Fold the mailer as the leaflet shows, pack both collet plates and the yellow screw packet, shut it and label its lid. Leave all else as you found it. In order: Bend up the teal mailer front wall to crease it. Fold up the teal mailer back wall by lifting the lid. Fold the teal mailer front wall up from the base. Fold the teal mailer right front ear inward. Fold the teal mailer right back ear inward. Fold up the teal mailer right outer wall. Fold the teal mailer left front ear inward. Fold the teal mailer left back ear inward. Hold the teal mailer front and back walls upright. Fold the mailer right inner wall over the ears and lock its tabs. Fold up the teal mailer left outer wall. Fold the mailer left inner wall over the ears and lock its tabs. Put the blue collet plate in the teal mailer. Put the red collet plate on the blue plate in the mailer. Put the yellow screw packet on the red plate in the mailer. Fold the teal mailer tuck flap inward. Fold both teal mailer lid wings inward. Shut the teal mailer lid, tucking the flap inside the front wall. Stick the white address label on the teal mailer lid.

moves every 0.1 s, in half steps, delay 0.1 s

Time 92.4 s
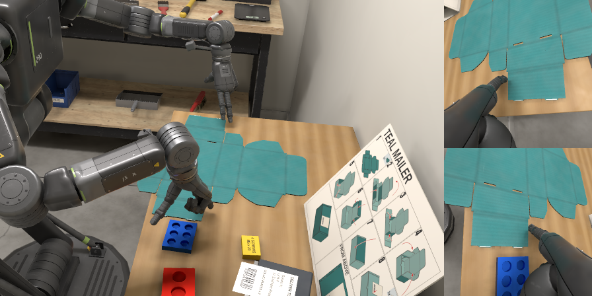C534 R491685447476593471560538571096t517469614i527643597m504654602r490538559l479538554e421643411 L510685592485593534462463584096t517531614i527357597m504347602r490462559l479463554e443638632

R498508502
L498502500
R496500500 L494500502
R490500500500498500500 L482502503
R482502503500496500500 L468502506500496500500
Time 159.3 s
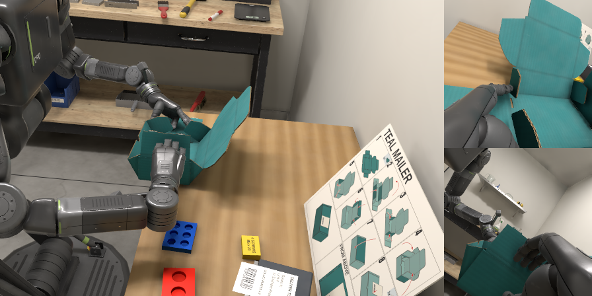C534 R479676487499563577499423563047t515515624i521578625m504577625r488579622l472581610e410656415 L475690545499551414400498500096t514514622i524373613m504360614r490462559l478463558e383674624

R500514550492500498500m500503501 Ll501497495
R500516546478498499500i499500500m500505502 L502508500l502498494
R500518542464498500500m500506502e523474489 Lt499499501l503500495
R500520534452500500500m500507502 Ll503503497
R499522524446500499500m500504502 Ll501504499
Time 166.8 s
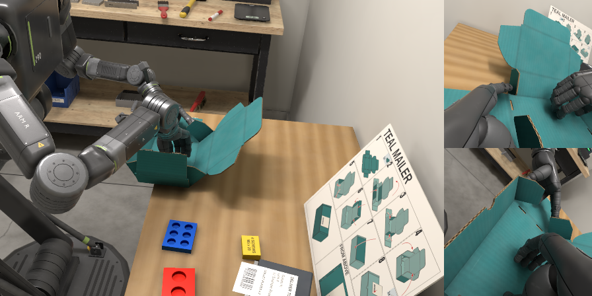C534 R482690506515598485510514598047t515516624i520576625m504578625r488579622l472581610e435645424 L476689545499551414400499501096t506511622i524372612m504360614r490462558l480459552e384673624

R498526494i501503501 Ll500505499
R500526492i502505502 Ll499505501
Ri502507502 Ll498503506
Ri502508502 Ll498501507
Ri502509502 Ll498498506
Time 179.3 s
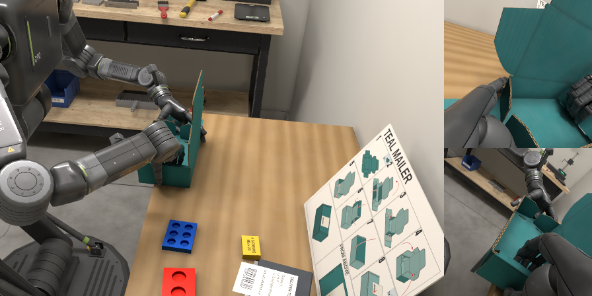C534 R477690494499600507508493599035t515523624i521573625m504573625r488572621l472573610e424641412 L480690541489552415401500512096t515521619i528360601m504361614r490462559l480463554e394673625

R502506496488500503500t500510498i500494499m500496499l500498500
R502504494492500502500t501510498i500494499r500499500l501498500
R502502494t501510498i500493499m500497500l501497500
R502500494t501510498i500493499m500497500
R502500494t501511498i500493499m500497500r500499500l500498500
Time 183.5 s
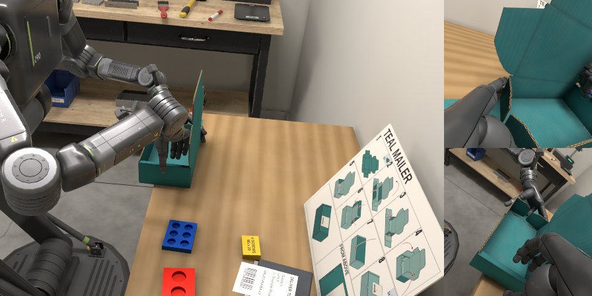C534 R480674489499600496509504599062t515512625i521582626m503596627r488580622l472586609e429633411 L480690541489552415401500512096t515519620i528360601m504361614r490462559l480463554e394673625

R501508524483498479500m501499499r500515500
R501516528483498477500l500507497
R501520524485498479500
R503524518489500485500m500499500e508504510
R500532510492500490500
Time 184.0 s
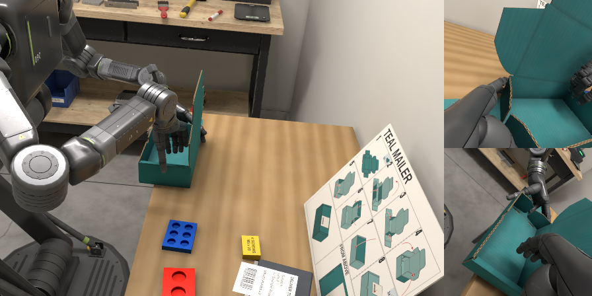C534 R481676494514598485510514599086t515497625i521597626m504598625r488598622l473597606e432634413 L480690541489552415401500512096t515519620i528360601m504361614r490462559l480463554e394673625

R502534504
R500536500
R502536500
R502538500
R502538500
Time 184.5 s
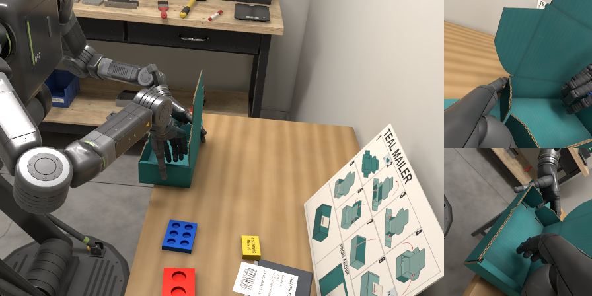C534 R481685495518597481510517598086t515497625i521597626m504597625r488598622l473597606e431637415 L480690541489552415401500512096t515519620i528359601m504361614r490462559l480463554e394673625

R500534500
R502526500
R502522498
R502526496i500502499
R502528496i500503499
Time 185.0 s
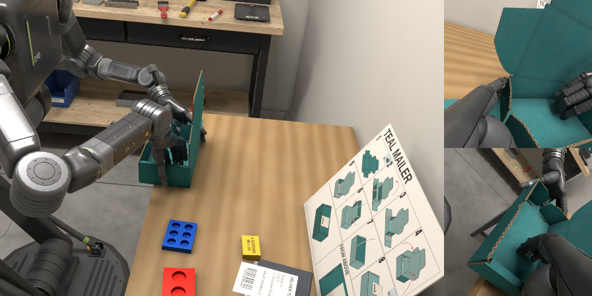C534 R481689496519597484510514598085t515497625i521595626m504597625r488598622l473597606e430639415 L480690541489552415401500512096t515519620i527359600m504361614r490462559l480463554e394673625

hold
Ri500505499
hold
Ri501506499
Ri501507499 Lt502504498i501498497m501492494l499500501
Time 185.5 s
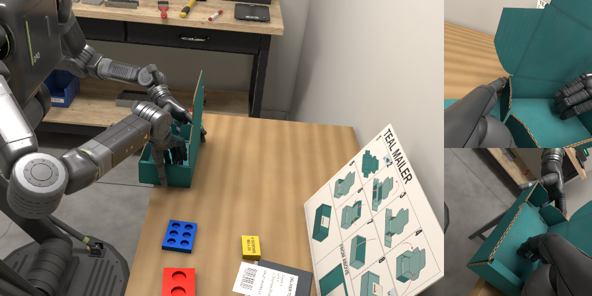C534 R481690496519597486510512599084t515497625i520594626m504597625r488598622l473597606e430639415 L480690541489552415401500512096t515519620i527359600m504361614r490462559l480463554e394673625

Lt506510495i501496495m501488490l499499501
Ri501508499 Lt509514492i501495493m501489490
Lt509511494i500497497m500493493l500498502
Ri502509499 Lt500505497i500501501
Ri502509498 Lt496499500i499502503m500498498l501499503
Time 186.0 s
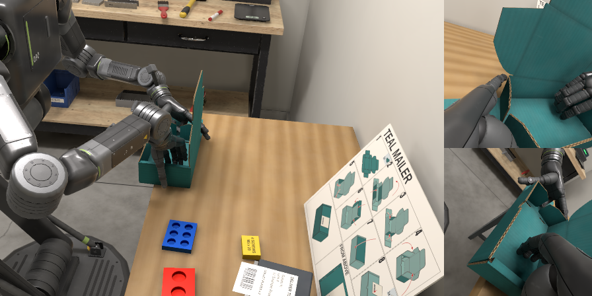C534 R481690496519597486510512599085t515497625i521595626m504597625r488598622l473597606e430639415 L480690541490552415401500512096t524532613i528355595m504348603r490462559l480461554e394673625

Lt494497501i500503503
Ri502509498 Lt497497502l501501504
Ri501509498
Ri501510498 Ll500502503
Ll499501502
Ll498500501
Ll498499500
Ri501511498 Ll498498500
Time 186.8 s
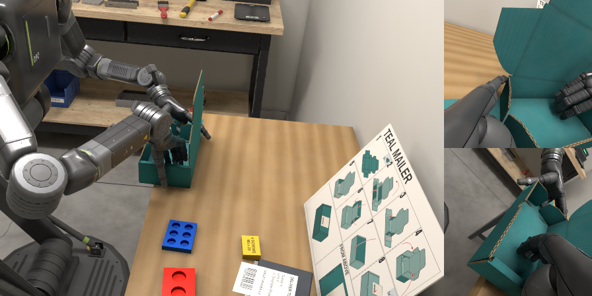C534 R481690495519597486510512599085t515497625i521596625m504597625r488598622l473597606e430639415 L480690541490552415401500512096t518529615i528358598m504347602r490462559l479463555e394673625

L505508512500506506500l499497499
L508500546508516506500l500497500
Ri501512497 L512492578514526505500l502498500
L511486596520530501500l503500501
L499484590520532495500t499501500i499499500l502502501e521452553
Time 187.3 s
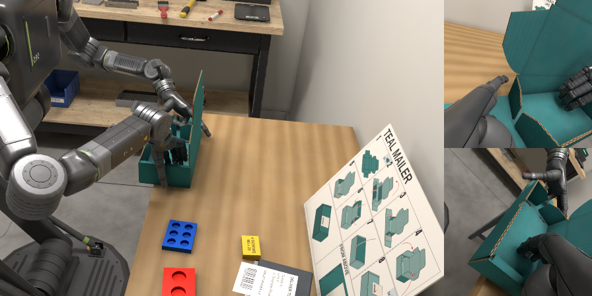C534 R481690495519597486510512599085t515497625i521597626m504597625r488598622l473597606e429639414 L480689552478559423403496525096t518529615i528358598m505347602r490462559l480460554e400665634

L478488575517534489500t499501499i499499499l500502501
L463492564511536485500t499502499
L455494558509536484500t499505497i499500499
L455496554509536482500i500496495
Ri501512496 L448500551509536480500
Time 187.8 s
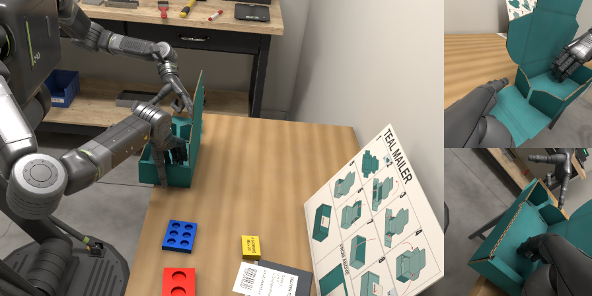C534 R481690495519597486510512599085t515497625i521596626m504597625r488598622l473597606e429639414 L472687567467570436412503548096t517529616i527359600m505347602r490462559l479462555e398658642

L442510547505534478500
Ri501513496 L432520543503530474500
L422532538499528470500i500499499
L417542532496526468500
L421556522493520470500
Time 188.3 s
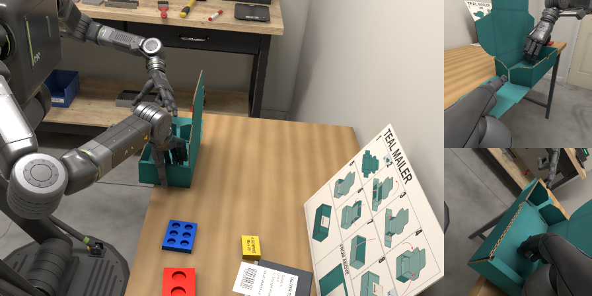C534 R481690495519597486510513599086t515497625i521597625m504597625r488598622l473597606e429639415 L454693578470579447431520570096t517529615i527355595m505347602r490462559l479462555e383652648

L428576508489514473500
Ri501513498 L444592497489506481500
L468598492491502488500
L498584492496502494500
L530552491498502498500
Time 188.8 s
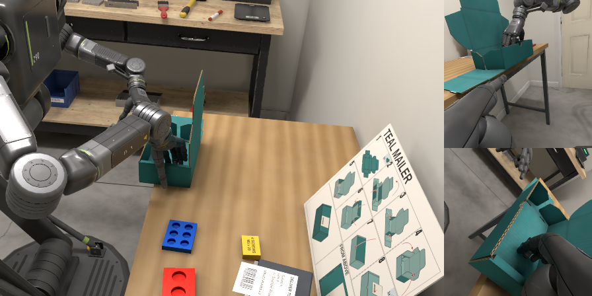C534 R481690495519597486510513599088t515497625i520603625m504597625r488598622l473597606e429639415 L442712578479579443440535571096t517529615i527355595m505347602r490462559l479462555e370660638

L554522489
Ri503502499 L563504485
Ri503500500 L553486487
Ri503497500 L534464496
Ri503495501 L516446503500502496500
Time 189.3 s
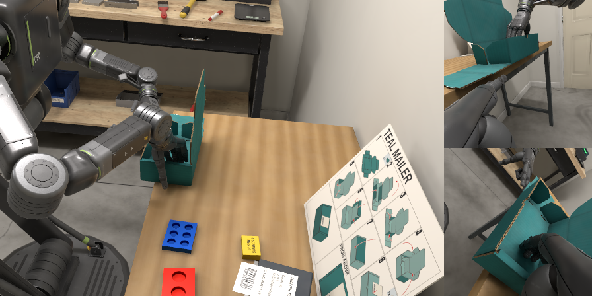C534 R481690495519597486510512599091t515497625i520607623m504597625r488598622l473597606e429639415 L453714575478579443440536572096t517529615i527355595m505347602r490462559l479462555e379665635

Ri503493501 L516442505500510490500
Ri503491502 L526446501499516482500i500498497
Ri503490503 L536454492501522474500i500495493
Ri503489503m500501500 L539464480498524468500i500498497m501496496
Ri503488503 L539474470496526466500i500496494m502491490
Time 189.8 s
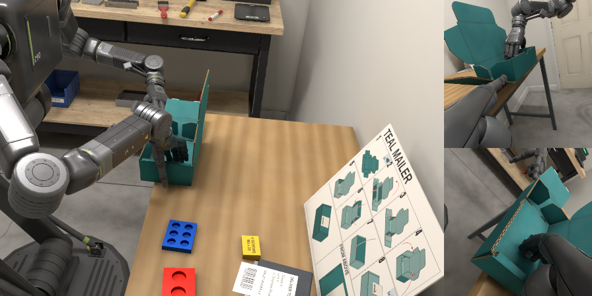C534 R481690496519597486511512599089t515497625i520604623m504597625r488598622l473597606e430640415 L459702575483582446456543579096t517529615i528354594m503352607r490462559l479462555e386663638

Ri504488503 L534474468496522468500i499495493m503488486
Ri504487503 L531458470497518474500i497495493m505489486
Ri504486503 L521442477497514480500i497496494m505494492
Ri504485503 L513430483497510484500i499502503m504495492
Ri504484503 L507438490498504490500i501505507m500498496
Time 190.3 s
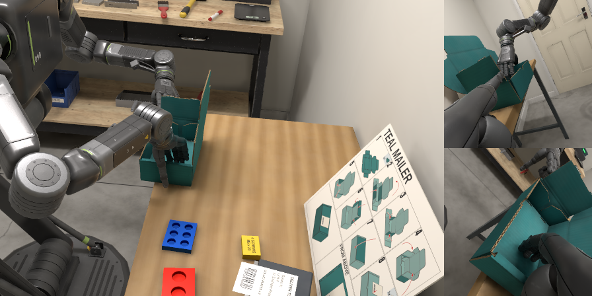C534 R482690497519597486511512599089t515497625i520603624m504598625r488598622l473597606e430640415 L466691570493584445478552583096t517529615i526350588m508340594r490462559l479462555e394665636

Ri503483503 L506462492498502494500i501506508m497499499
Ri503482503 Li501505506m493504505
Ri503481503 Lm492511514
Lm493514516
Ri503480503 Lm497514515
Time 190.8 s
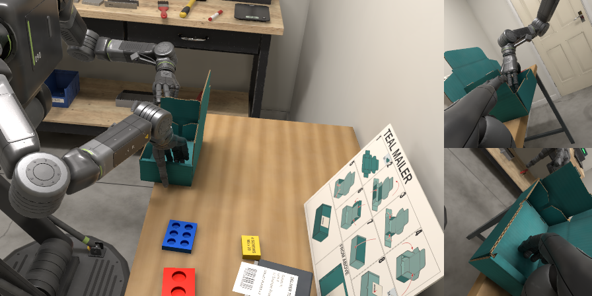C534 R482690497519597486511512599088t515497625i520601624m504598625r488598622l473597606e430640415 L466686569494583444480554582096t517529615i527357597m500345600r490462559l479462555e394664637

Ri504480503 Lm503513512
Ri504479503 L500500496m510505505
L500500494m514495495
R497526486488500503500 Lm515486485
Ri501488501 Lm511486485
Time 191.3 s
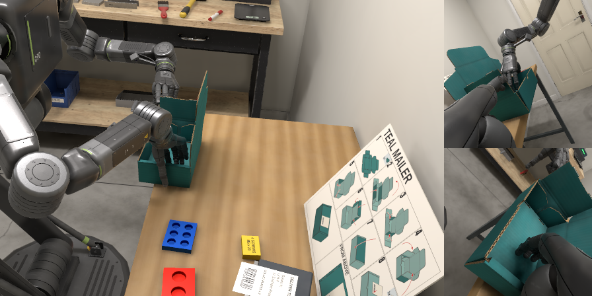C534 R481690497519597486511512599083t515497625i523591627m504598625r488598622l473597606e430640415 L466686569494583445480553582096t517529615i527357597m509355610r490462559l479462555e394664636

Ri501492501 Lm502487484
Ri501496501 Lm490489485
Ri501499501 Lm485494491
Ri501501500 Lm485500499
Ri501503500 Lm485505505
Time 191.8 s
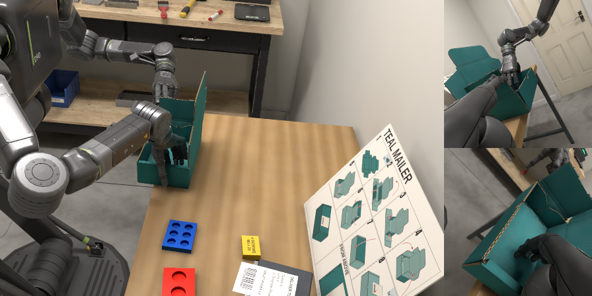C534 R481689497519597486510512599081t515496625i522587627m504598625r488598622l473597606e430639415 L466686568494583445480553582096t517530615i527357597m502339591r490462559l479462555e394664636

Ri501505499 Lm489505506
Ri501506499 L513492485494502498500t498478509i495535524m504545529r499498534l501502526
Ri501508499 L534480464484508491500t498472509i494556528m511561528r497461562l497479550
Ri501509499 L553470443473514483500t498474508i495552523m511556520r497457558l493455550
R501526490i501510499 L561466435469516480500t499483503i498532507r498459530
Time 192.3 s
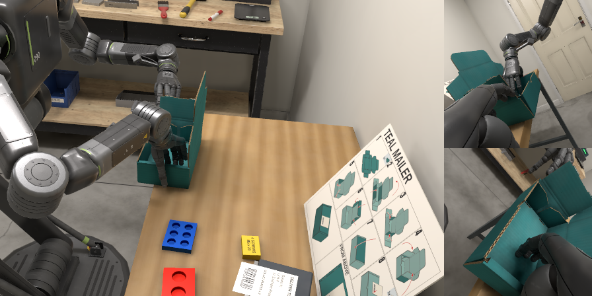C534 R481690496519597486510512599082t515497625i521589626m504598625r488598622l473597606e430639415 L469684564496579439484560579096t515510623i522397622m502391625r489451608l479458593e397666634

Ri501512499 L557470433469516484500t500490501i499517501m501509500
Ri501513498 L551474435471516485500i500506500m500508500
Ri501513498 L539484438475516489500i500505500m500512500
Ri501514497 L525494443484518495500t500499498m500512500
Ri501515497 L513502449498516498500t500493499m500505500
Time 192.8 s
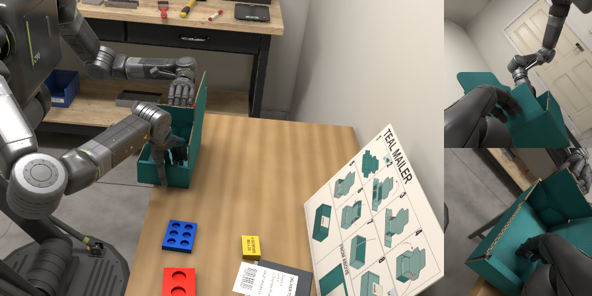C534 R481690495519597486510512599083t515497625i521592626m504598625r488598622l473597606e429639414 L480677548494563422504578563060t515496625i521424625m504418625r487422622l472419609e415672616

L506510456516512499500t500490500m500503501
Ri501517496 L502514464532506498500t500496500i500500501m500501500e524484509
Ri501517496 L501516474540502496500t501483498i500509499m500506499e521480521
Ri501518495 L501516482542500496500t502471494i499516497m500509498
L501520488542498496500t501475495i499518496m500509499r500509500l500510500
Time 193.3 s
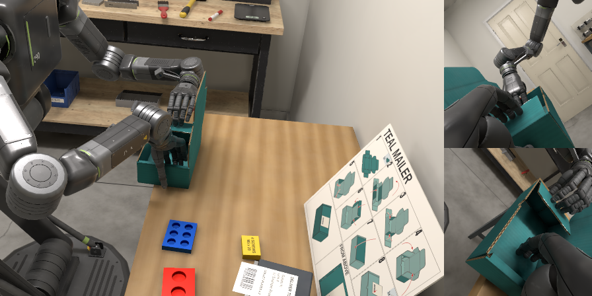C534 R481690495519597486510512599084t515497625i521594626m504598625r488598622l473597606e429639414 L481680540492579439509562578041t516482624i521428625m504426624r487421622l472419609e421669617

Ri501518495 L501522486540500496500t499503501i500493501m500496502r500499500l500500501
Ri501519495 L499524482540500496500t499508501i500487502m500492502r500498500l500498500
Ri501519495 L499524482532500496500t499510502i501484502
Ri502516495 L502516492518500499500t500506500i501491500
Ri503510497 L502506500506500500500i500498500
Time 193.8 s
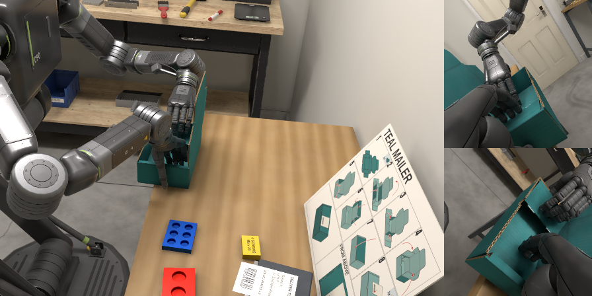C534 R481690495519597486510512599091t515497625i520607623m504598625r488598622l473597606e429639414 L480685538494593463511538592054t515488625i521418626m504420625r487421622l472419609e426665618

Ri503505499 Li500503500
Ri503499501 Lt500491500m500502500r500503500l500503500
Ri503496502 Lt501489499
Ri503493502 L502506500506498500500
Ri503491503 L502512496518498497500i500503499m500504499r500502500
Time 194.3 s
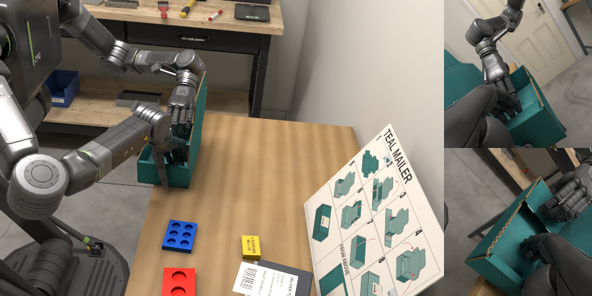C534 R481690495519597486511513599091t515497625i520610622m504596625r488598622l473597606e429639415 L480685539495593464511536593050t515484624i521419626m504420626r487423622l472422609e427665618

Ri503489503m500503502 L502516494528498497500l500501500
Ri503487503m500503501 L502518494532500496500
Ri503486503 L502518496530500497500t500494500i500502500m500503500r500502500l500501500
Ri503484504m500505501 L502516498530500497500l500502500
Ri503482504 L500512500526500499500t500494500i500503500m500503500r500502500
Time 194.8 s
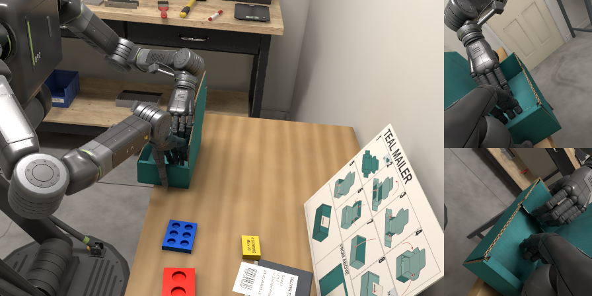C534 R481690496520597486511512599089t515497625i521607622m504594626r488598622l473597606e429640415 L481689539498599486511514598042t515479624i521423625m504424625r487425622l472423609e432662618

Ri503481504m500507500 L500508502522500499500t500493499m500504500r500503499l500503500
Ri502479504 L502506504516500499500t500492499i500504500m500505500r500503499
Ri502479504 L502504504510500500500t500492499i500504500m500505500r500503499l500503500
Ri502479504 L502502504t500492499i500505500m500505500r500501500
Rt500504501i500488503r500496500l500498501 L502502506502500500500t500491498i500505499m500505499l500503500
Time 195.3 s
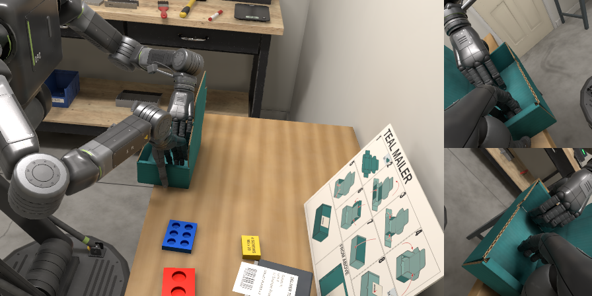C534 R481690497519597487510511599089t515496625i522600625m504601626r488598622l473597606e429640415 L481690540499600498511502599031t515473624i521427625m504428625r487428621l472427609e435661617

Rt501511502i499490502m500497500 L502502506t501490498i500506499m500507499l500503500
Rt501518501i499489501m500495500 L502500506t501489498i500506499m500507499r500501500l501503500
Rt501521500i500485501m500493500 L502500506t501490498i499506499m500507498l501503500
Rt501516500i500484502m500496500 L502500508t501488497i499508499m500508498l500503500
Rt501508499i500483502m500496500r500496500l500497501 L502500508t501487496i499509498m500509497r500501500
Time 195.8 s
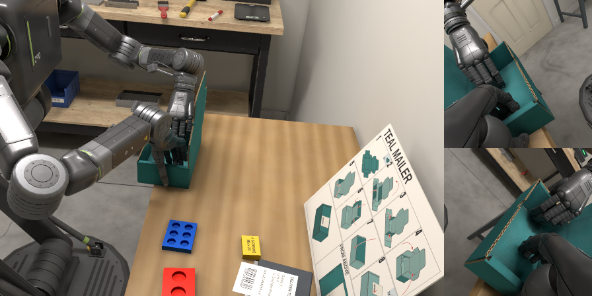C534 R481690496519597487510511599071t515513626i520602624m504595626r488594622l473595607e429640415 L481690542499600499511501599023t515468623i521431625m504430625r487429621l473431609e434660618

Rt500502500i500484502r500495500l500496502 L502500508t501487496i500509498m500509497r500501500l500502500
Rt500498500i500486502m500499500 Lt502486496i500511498m500511497r500502500
Rt500495500i501487502m500501500 Lt502486496
Rt500495500i501488502m500502500 Lt502485495i500512497r500502500
Rt500495500i501489502 Lt502484494i500513496m501512496r500502500
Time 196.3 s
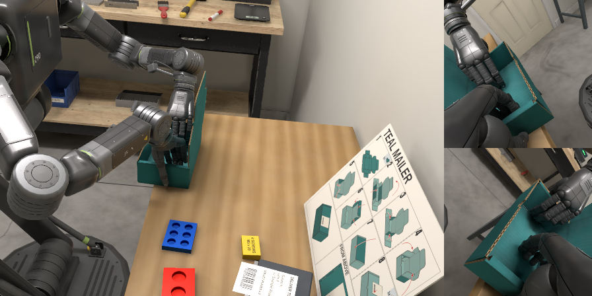C534 R481690496519597487510511599074t515509625i520601624m504593626r488589622l473590609e429640415 L481690542499600498511502599022t515467623i521431625m504431626r487430621l472433609e434660618

Rr500499500l499500500 Lt502483494r500503500
Lt502482493i500513496m501512496
Rt500498500 Lt502481493i499513497m500511496r500503500l500502500
Lt502480493i499512497m500511497
Rt500499499 Lt502480493i499512497m500510497r500503500l500502500
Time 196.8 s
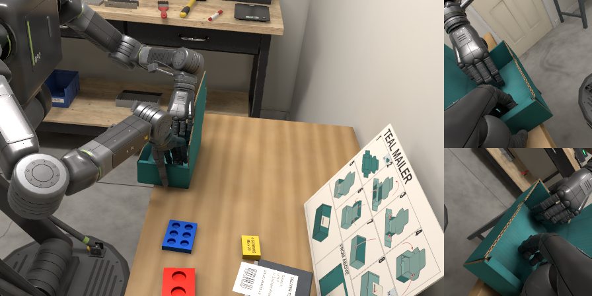C534 R481690496519597487510512599079t515503625i520600624m504595626r488588622l473588610e429640415 L481691543499600499511501599012t515463622i521437624m504436624r487434621l472435609e434660618

Lt503480492i500512496m501510497r500503499l500502500
Ri501491502 Lt503480492i500512497m501509497l500503500
Rt500499500 Lt503481492i500510497m500507497r500502500l500503500
Lt502488495i500506498m500504498l500501500
Lt500498499i500501499m500500499r500499500l500498500
Lt500501500i500499500m500499500r500498500l500497500
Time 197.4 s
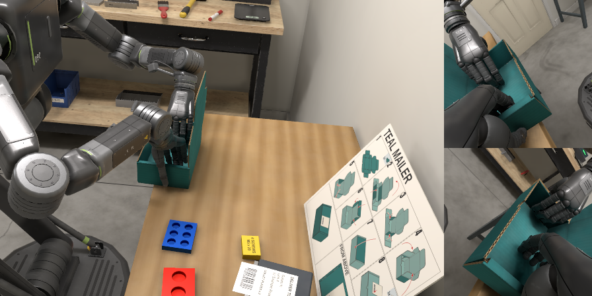C534 R481690496519597487510512599080t515502625i520600624m504595626r488588622l472588610e429640415 L481691543499600499511501599005t515460622i521441624m504441624r487438621l472438609e434660618

Lt500501500i500498500m500498500r500497500l500496500
Lr500499500
Rt500495500i501496502m500502500r499510500l500510496
L502488498i500501500
L502458498t500497499i500502500
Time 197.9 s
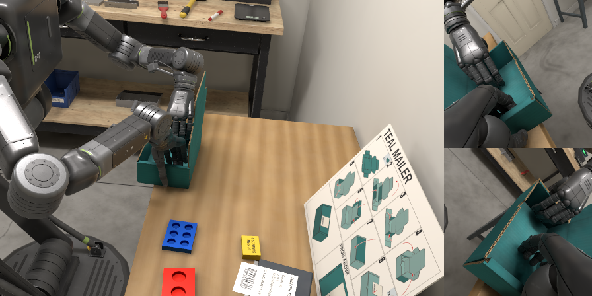C534 R481690496519597486510512599082t515501625i520600624m504595626r488590622l473589609e429640415 L481690543499600499511501599011t514464623i521439624m504438624r487435621l472434609e434660618

Rt501498500i501496501m500501500 L504430500
Ri501495501 L508418506502500502500t501496498
Ri501494501 L511430511504500504500
Ri501493502 L513460515506500506500t501496498
Ri501492502 L511492515506500506500t500501500m500499500l500499500
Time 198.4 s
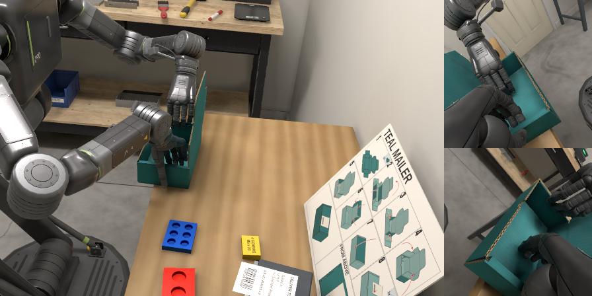C534 R481690496519597486510512599088t515496625i520602624m504597626r487598622l473596607e429639415 L482675544498600501511500599007t515461621i521440624m504438624r487436621l472434609e440654619

Ri501491502 L508516510t500507502i500497501m500498501r500499501
Ri501490502 L504522504t500509503i500496501m500497501
Ri501490502 L502520502i500495502
Ri502489502 Lt500504501i500494502m500496502
Ri502488502 Li500493503m499495503
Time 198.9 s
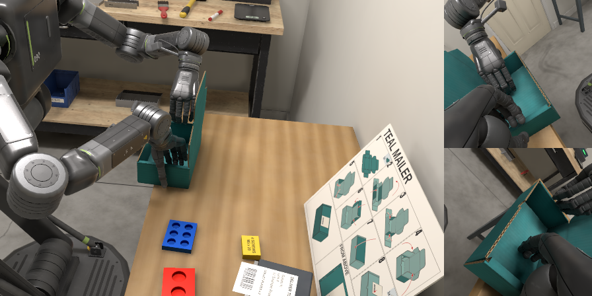C534 R481690496519597486510512599088t515496625i520601625m504597626r487598622l473596606e429640415 L483676545497600502511499599014t515469624i521441623m504439623r487435622l472433609e440654619

Li500492502m499494503
Ri502487502 L504518502i500491503
R518518493 L518516505i500490502m500493503
R538514494488500503500i502487502 L536512506504498502500i500490503m500494504
R562512499488498503500i501487502 L561510511502496500500i500490503m500494504
